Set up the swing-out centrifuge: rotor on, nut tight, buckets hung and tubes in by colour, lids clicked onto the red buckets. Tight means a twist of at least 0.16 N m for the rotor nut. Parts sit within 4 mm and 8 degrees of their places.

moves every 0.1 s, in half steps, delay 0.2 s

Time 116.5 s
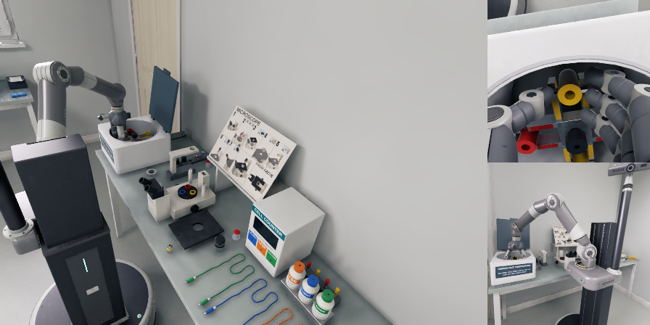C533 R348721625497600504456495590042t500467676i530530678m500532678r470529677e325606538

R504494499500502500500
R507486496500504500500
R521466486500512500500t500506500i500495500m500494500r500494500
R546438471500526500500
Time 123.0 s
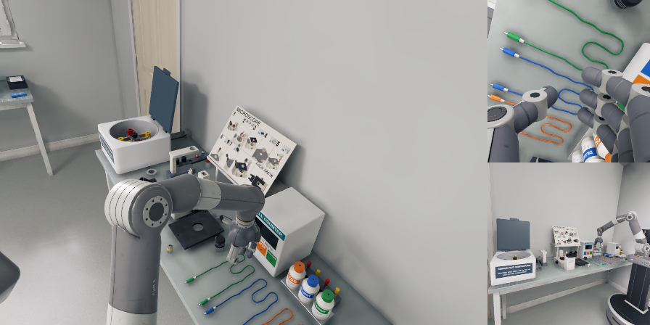C533 R524712427501600503549496587027t500474675i530524678m500524678r470524678e462598360

R506478498500502500500
R522448498500510500500
R545420496500520500500
R575402492500532500500
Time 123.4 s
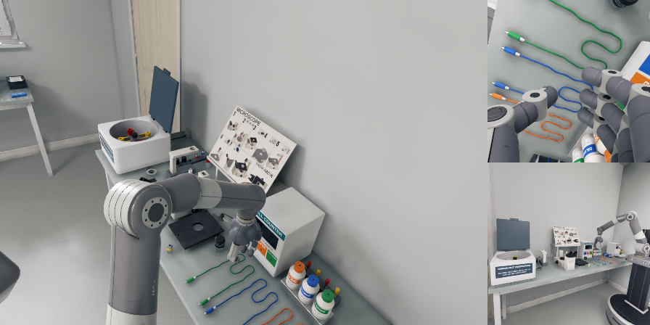C533 R526706426502600503552496585027t500474675i530524678m500524678r470524678e463597358

R597394490498542501500
R609396490499546502500
R611410490499548502500
R613438487500548500500
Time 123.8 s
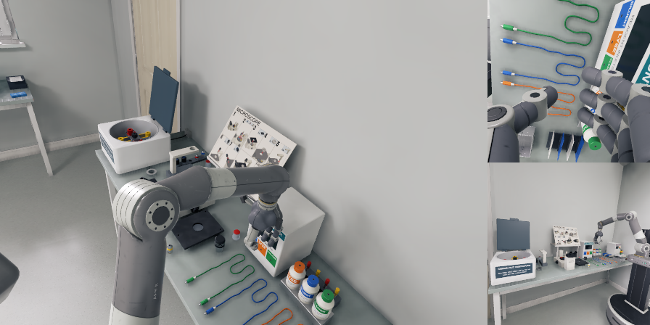C533 R545684425502600503574497567027t500474675i530524678m500524678r470524678e469598360

R613466489500548500500
R613486489500548500500
R615500489500548500500
R613512487500548500500
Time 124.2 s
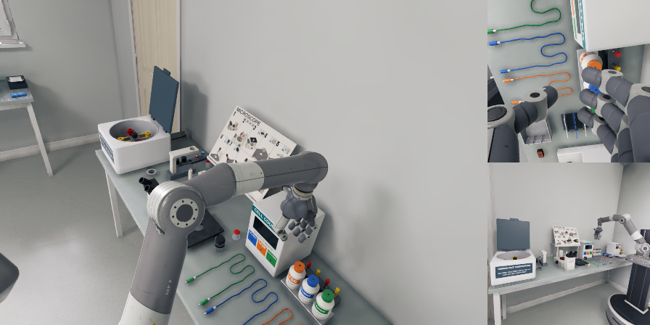C533 R572674422502600501595498532027t500474675i530524678m500524678r470524678e483607371

R611524488500548500500
R613548489500548500500
R613574489502548499500
R611592490501546498500
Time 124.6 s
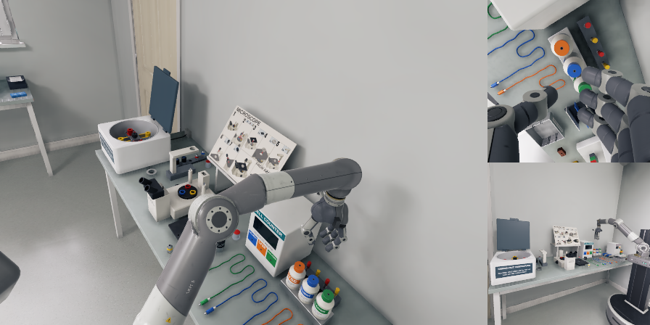C533 R594679420502600500600498500027t500474675i530524678m500524678r470524678e504622378

R605600489501544498500
R585602491502536499500
R560602494502526499500e550574501
R532602497501514498500
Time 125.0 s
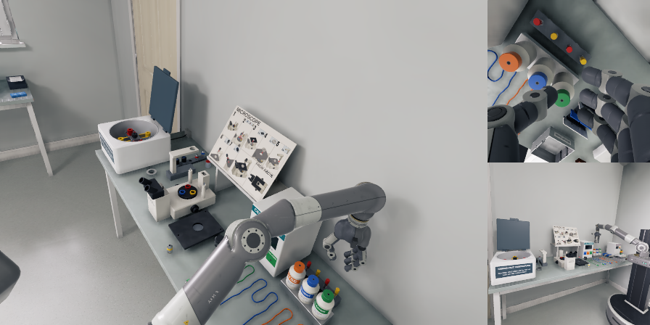C533 R616700418501600499595499468027t500474675i530524678m500524678r470524678e525642378

R511600501
R501592502
R500580500
R500556500
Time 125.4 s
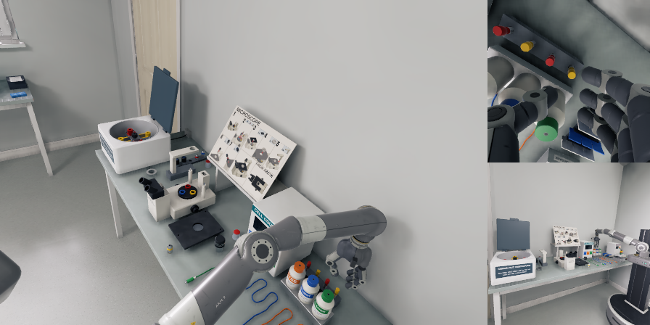C533 R620722417501600499593499463027t500474675i530524678m500524678r470524678e527651381

R500530500
R498510501
hold
hold
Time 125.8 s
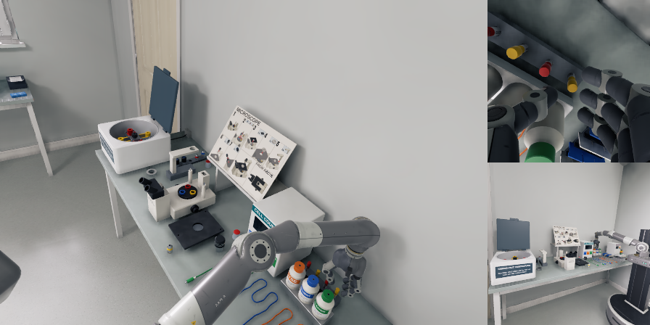C533 R620730417501600499593498463027t500474675i530524678m500524678r470524678e527653383

hold
R501504498500492500500
R503508497500482500500
R505512495500474500500
R503514495500470500500
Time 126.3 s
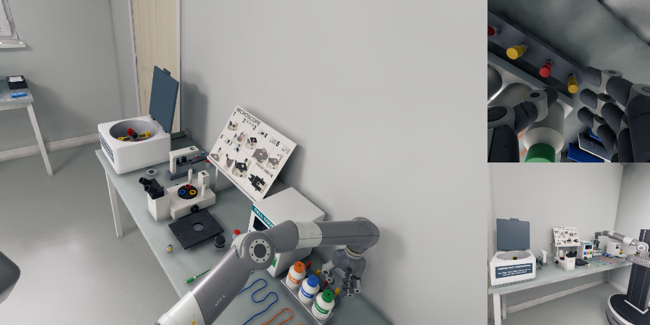C533 R620731417502600499594498467027t500474675i530524678m500524678r470524678e527653383

R501522498500480500500
R502528499
R502526499
R499518498
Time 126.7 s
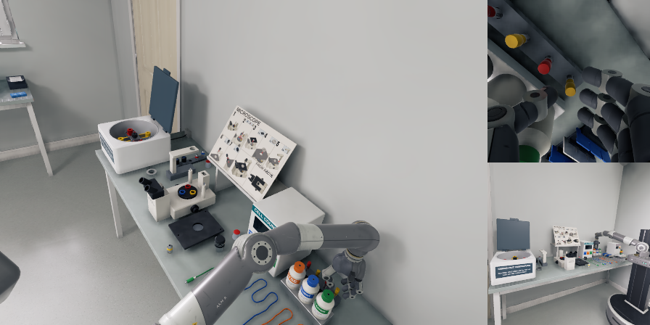C533 R621736416502600499599498483027t500474675i530524678m500524678r470524678e528654383

R498508499
hold
hold
Rt500503500i500497500m500496500r500497500
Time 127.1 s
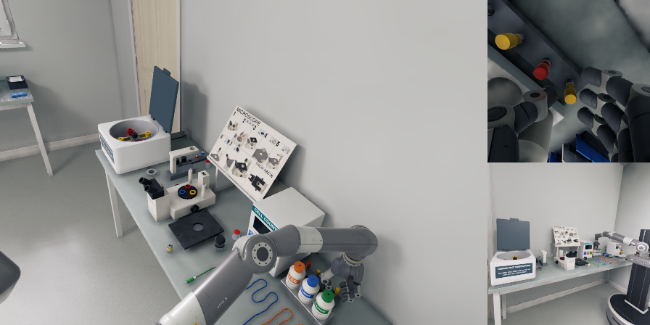C533 R621738416502600500598498483027t500474675i530524678m500524678r470524678e528655383

R500500500t500509500i500496500r500496500
Ri500496500m500496500r500496500
Rt500504500i500496500m500496500r500496500
Rt500503500i500496500m500496500r500496500
Ri500496500m500496500r500496500
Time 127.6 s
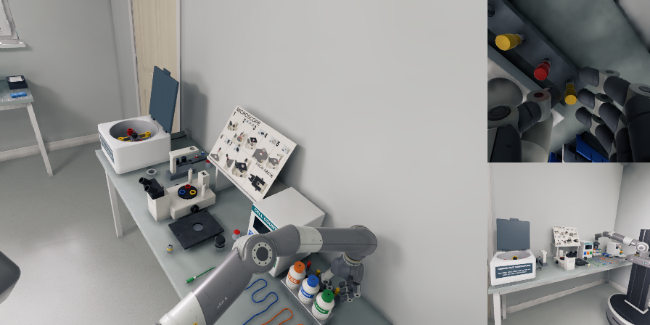C533 R621738416502600500598498483017t500481675i530520678m500520678r470520678e528655383

Rt500501500i500501500m500499500r500501500
Rt500504498i500499499m500498499r500499499
Rt500508497i500498499m500497498r500498499
Rt500508497i500496499m500496498r500496499
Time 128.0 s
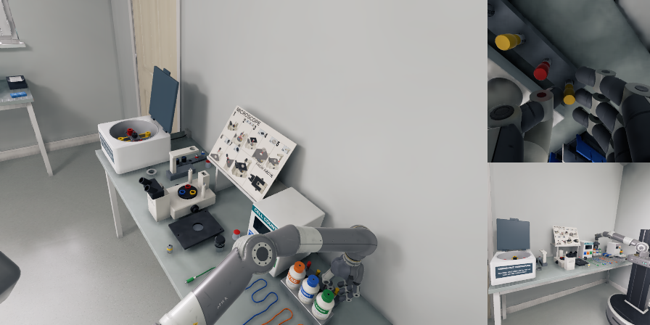C533 R621738416502600500598498483013t500481676i530518678m500518678r470518678e528655383

Rm500495498
Rm500493498
hold
Ri500499500r500499500
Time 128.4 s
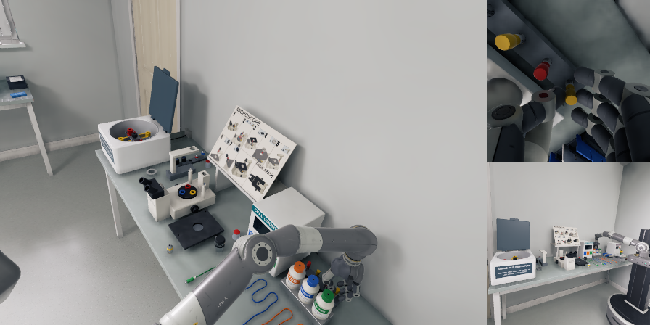C533 R621738416502600500598498483011t500485674i530514677m500519678r470514677e528655383

hold
R500498500t500507498i500498500m500491498r500498500
R500492500t500512496i500496499m500489497r500496499
R500480500
R500452500t500510496i500497499m500488496r500497499
R498426499t500507498i500499500m500490497r500499500
R495406497500498500500t500504499i500501501m500491498r500502501e493466490
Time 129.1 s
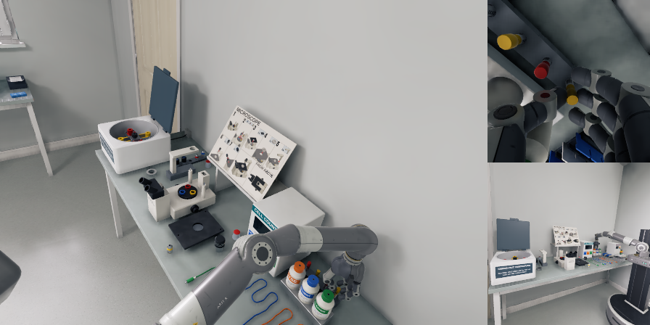C533 R621733416502600500598498483010t500487674i530510676m500520679r470510676e528653382

R487396499500494500500t500501500i500503501m500492498r500503501e489460491
R464394498501484502500t500501500i500504501m500492498r500504501e465442495
R438396494501474502500t500499500m500493498e437420499
R413406493500462500500i500503501m500494498r500503501
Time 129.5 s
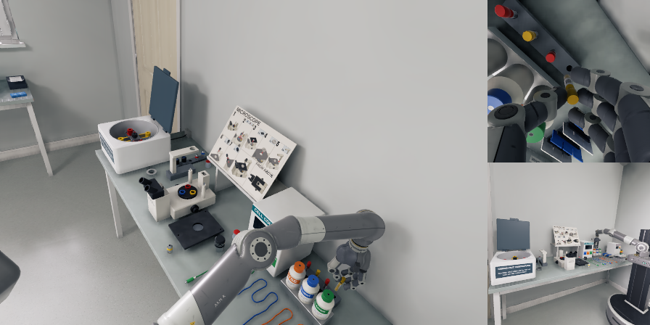C533 R617711416502600500599498489011t500485675i530512677m500519679r470512677e523643381

R398422491498456501500m500495498
R392452491496454501500t500501500
R392478491498452501500
R392496491499452502500t500502499m500495498
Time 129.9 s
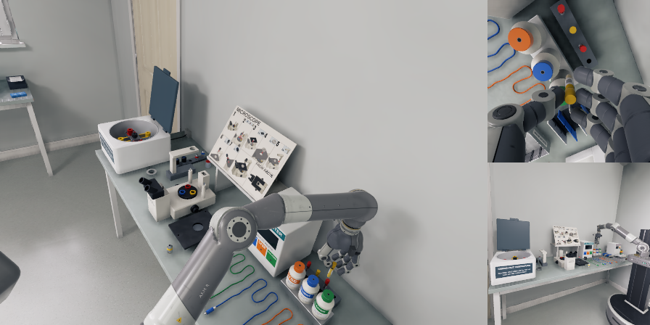C533 R597694414503600501598497519012t500483676i530515678m500518679r470515677e502621379

R391500489497452503500
R392502491496452501500m500496499
R393502490498454501500t500503499
R402500490498458501500t500504499i500499500m500495499r500499500
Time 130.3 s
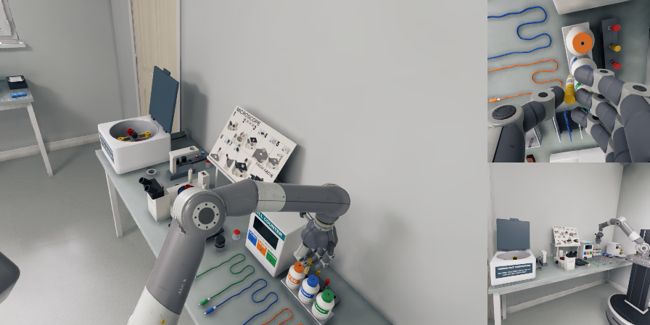C533 R576694412502600502587497549012t500483676i530515678m500518678r470515677e484606370

R419502491499464502500m500494498e456466454
R447506496499476502500
R473512499498488501500m500495498
R489518499t500502499i500501500
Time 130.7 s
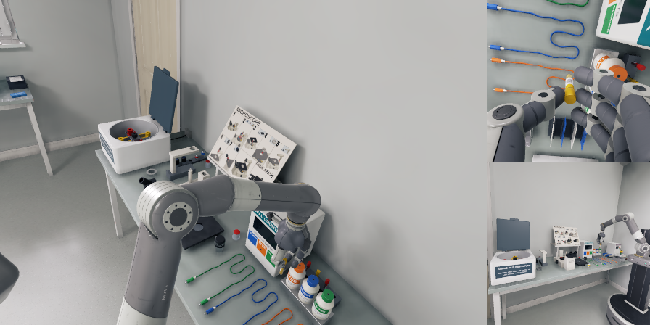C533 R556694410502600502568497573011t500484676i530514678m500518679r470514677e474598359

R496518501499498502500m500496498r500501500
R500512500t500501500m500496499
hold
Rt500502499m500495499
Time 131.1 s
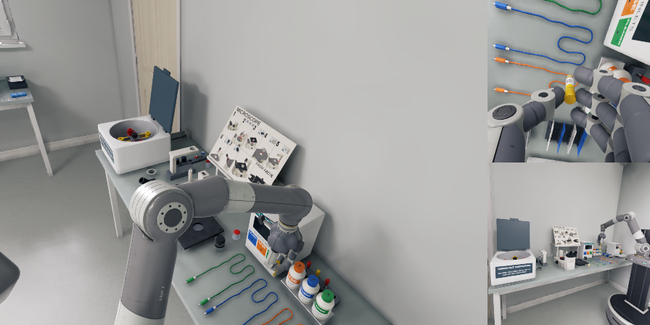C533 R555697410501600501566498575012t500483676i530515678m500518678r470514677e474598360

Rt500503499
Rm500496499
Rt500502499 B502500500
B507500500
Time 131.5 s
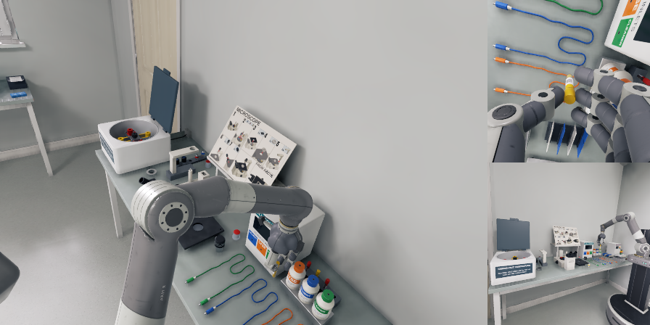C533 R555698410501600501566499575012t500483676i530515678m500518679r470515678e474598360

B514500500
B520500500
Rt500503499m500495498 B524500500
B529500500
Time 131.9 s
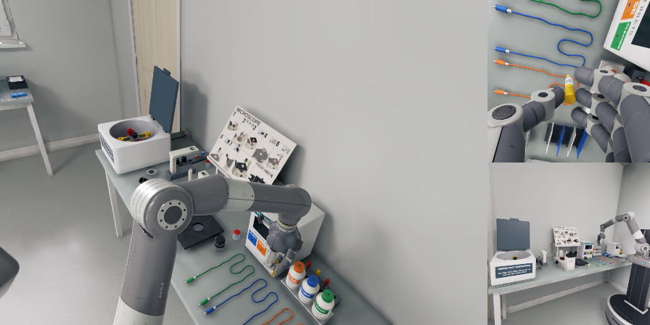C533 R551698414501600501566499575012t500483676i530515678m500518679r470515678e471598364

Ri500499500r500499500 B534500501
B540500501
Rt500504499 B544500500
B548500500
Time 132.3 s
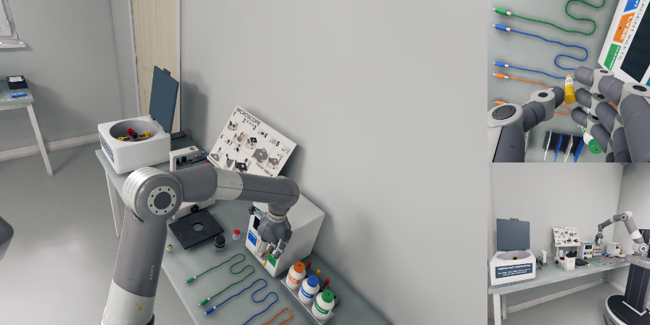C533 R542698426501600501566499575011t500483676i530515678m500517679r470514677e462598376

Rt500503499 B552500501
Rt500502499i500501500m500496498r500501500 B556500501
B560500500
Rt500501500m500497499 B563500500
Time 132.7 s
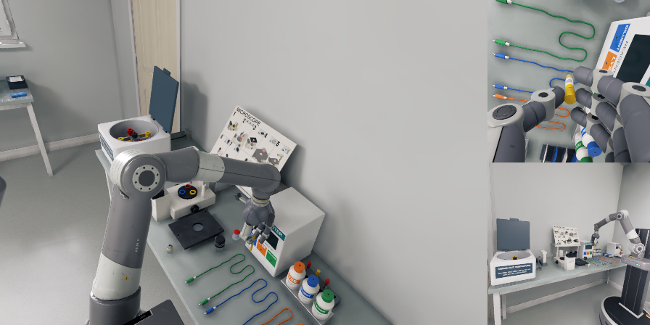C533 R529698444501600501566499575011t500483676i530514678m500518679r470514677e448598394

Rt500502499m500496499 B566500501
Rt500504499i500499500m500495499r500499500 B568500501
B569500501
B571500501
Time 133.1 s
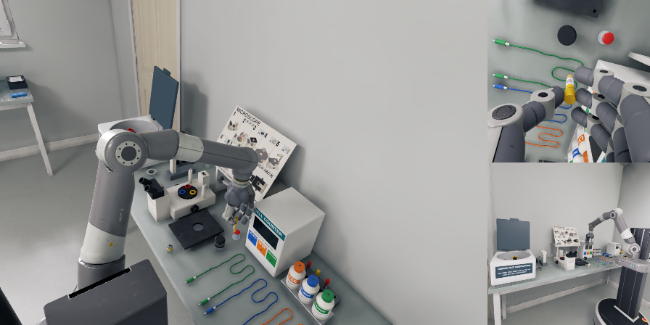C533 R511698468501600501566499575012t500483676i530515678m500518679r470515677e431598417

Rt500503499 B572500501
Rt500502499i500501500m500495498r500501500 B573500501
Rt500501499m500496498 B574500501
B573500500
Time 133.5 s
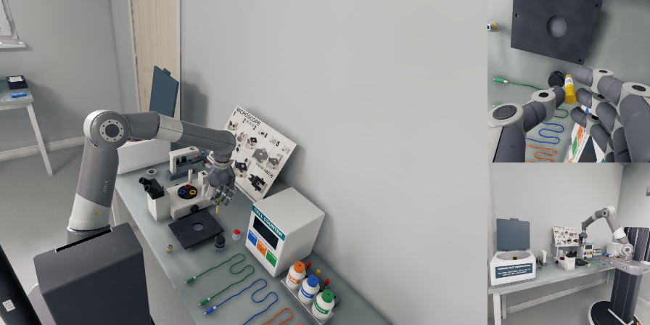C533 R494698490501600501566499575011t500484676i530514678m500518679r470514677e411598443

Rt500501500 B572500500
Rt500504499i500499500m500495499r500499500 B571500501
Rt500506498i500498499m500494498r500498499 B571500501
B569500501
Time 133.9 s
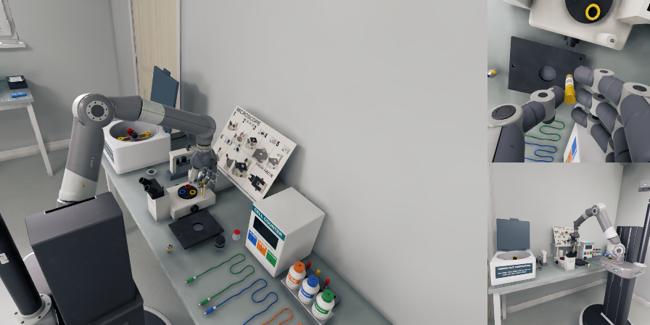C533 R472698519501600501566499575012t500483676i530515678m500518678r470515678e392598468

Ri500499500r500499500 B566500501
Rt500503499m500495498 B563500501
B561500500
Rt500502499i500501500r500501500 B558500500
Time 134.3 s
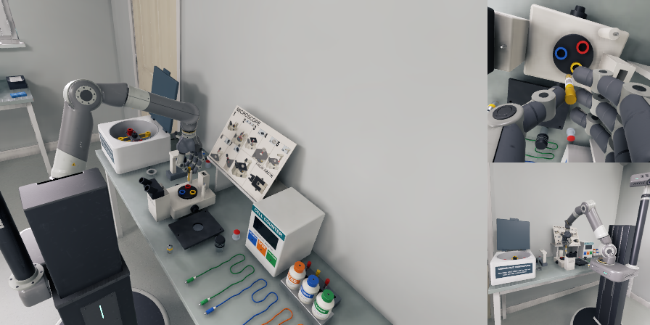C533 R454698542501600501566499576011t500484676i530514677m500518679r470514677e374598492

B554500500
Rt500501500m500495499 B549500501
Rt500502499 B545500501
Rt500504499m500494498 B541500501
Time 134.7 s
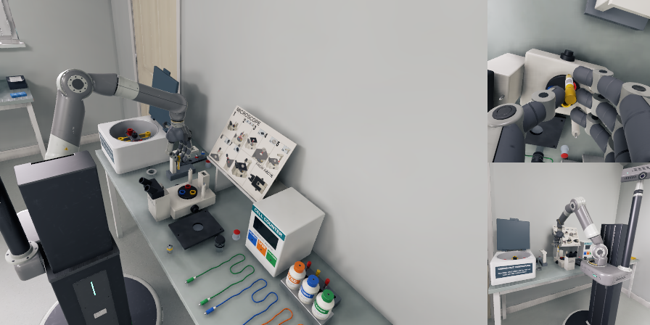C533 R439698561501600501565499576011t500484676i530514677m500518678r470514677e359598511

B537500500
B531500500
Rt500503499m500495498 B526500500
B521500500
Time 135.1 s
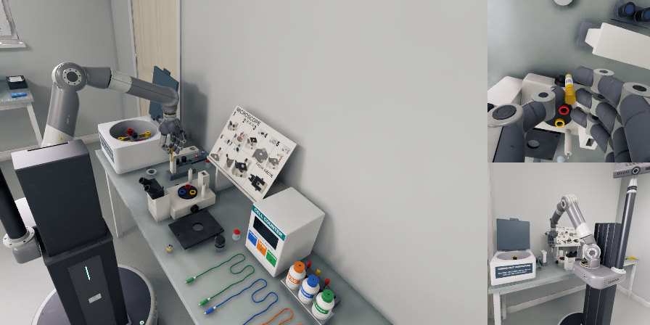C533 R430698573501600501565499576011t500484676i530514677m500518679r470514677e349598524

Rt500502499 B515500500
B510500500
hold
Rt500503499
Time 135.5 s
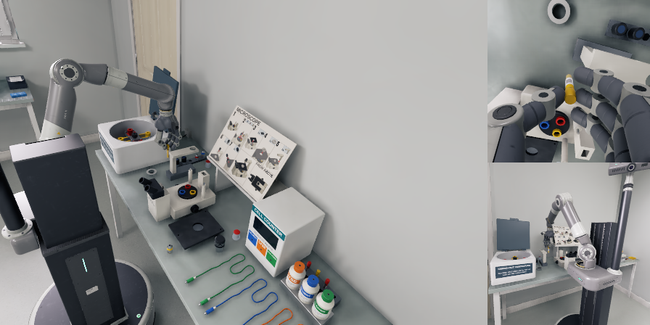C533 R425698580501600501565499576011t500483676i530514677m500518678r470514677e345598529

Rt500504499m500494498
Ri500499500r500499500
hold
Rm500495498
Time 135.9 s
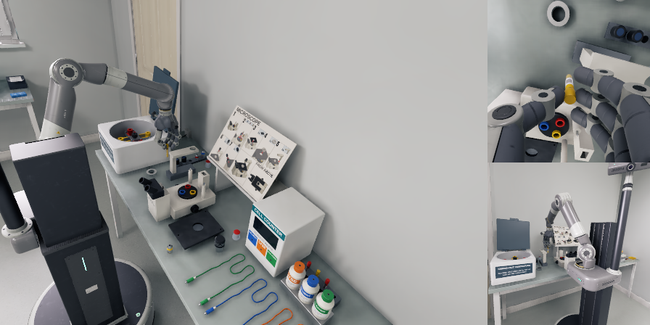C533 R425698580501600501565499576011t500484676i530514677m500518678r470514677e345598529

Rt500503499i500501500r500501500
Rt500502499
Rt500501500m500496499
hold
Rt500503499m500495498
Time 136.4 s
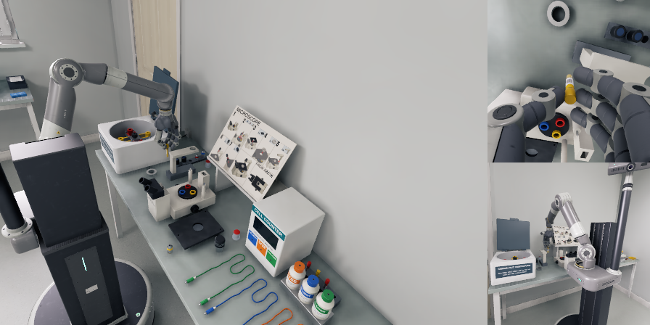C533 R425698580501600501565499576011t500483676i530514677m500518678r470514677e345598529

R497492505500496500500t500503499
R491482513500492500500m500496499
R477458536500478500500m500496499
R463434560500462500500m500495499
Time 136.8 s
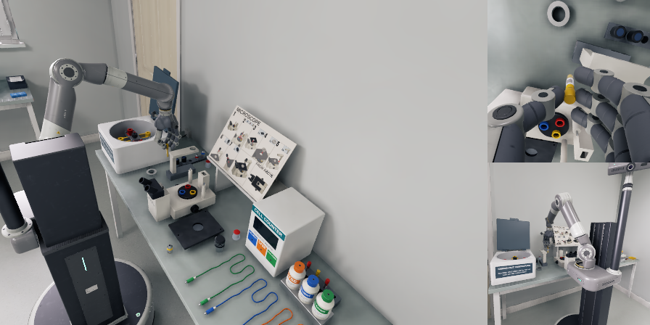C533 R424696582501600501563499577012t500483676i530515677m500518678r470515677e344598529

R452426580500450500500
R447434587500444500500
R445458592500442500500t500502499m500496498
R443482593500442500500
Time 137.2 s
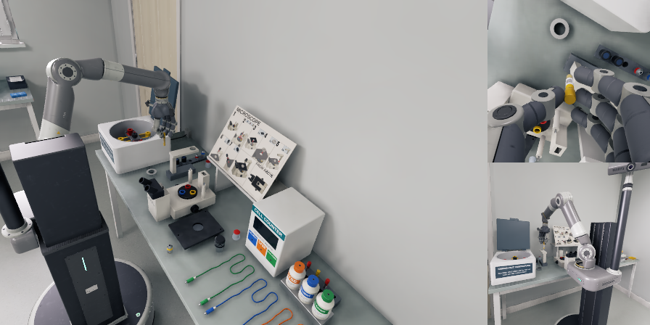C533 R416683595501600502538498593011t500483676i530515677m500518679r470515677e343598529

R443496593500442500500m500496499
R445500592501442502500m500495499
R447502592501442502500t500504498i500499500r500499500
R447502592500442500500t500504499
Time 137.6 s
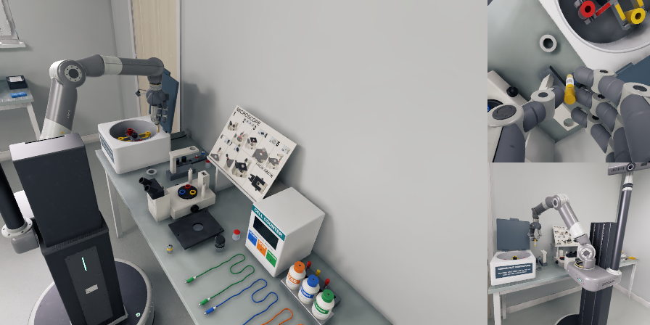C533 R403679615500600501494499600012t500483676i530515677m500518679r470515677e344603537

R445504592502444499500m500495498
R442510591502444501500t500503499
R448530583502446501500t500502499i500501500m500496498r500501500
R456554574502452499500
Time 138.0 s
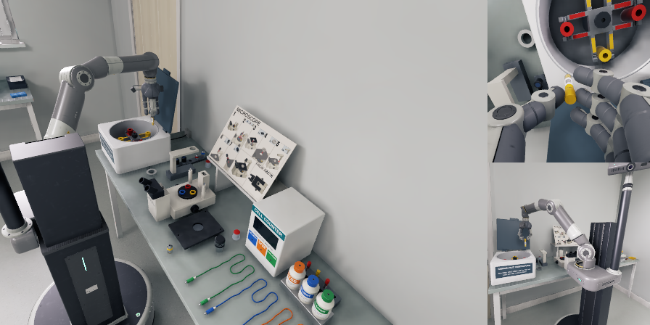C533 R390680638499600501447499585011t500484676i530514677m500518679r470514677e346613549

R469568552502468499500t500501500m500496499e494544539
R485572527502484499500t500502499m500495498e490526524
R494554510502494501500t500504499i500499500m500494498r500499500
R499530502
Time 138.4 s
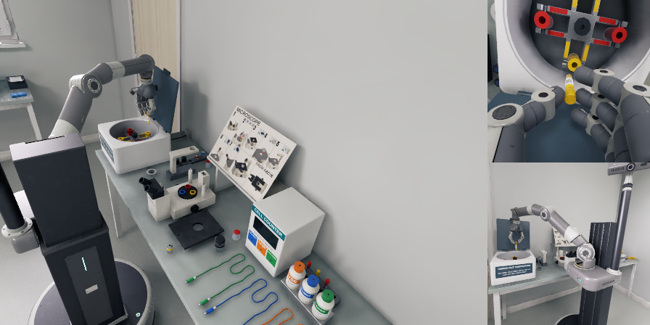C533 R382694650499600500427499568012t500483676i530515677m500518679r470515677e346623558

R502512499502500499500
Rt500503499m500495499
Rt500502499i500501500
Rm500496498r500501500
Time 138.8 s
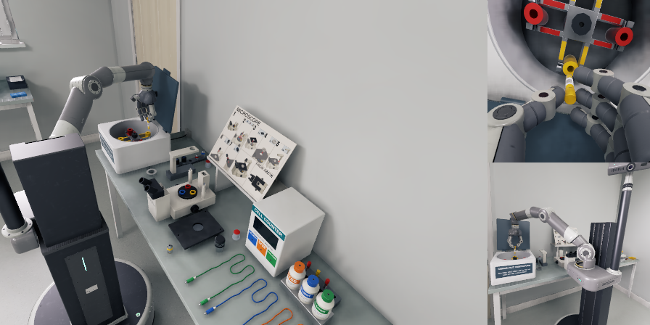C533 R382698650499600501426498568011t500484676i530514677m500518679r470514677e346623558

Rt500501500m500496499
R496502499
R493504498t500502499m500495498
R493510498m500496498
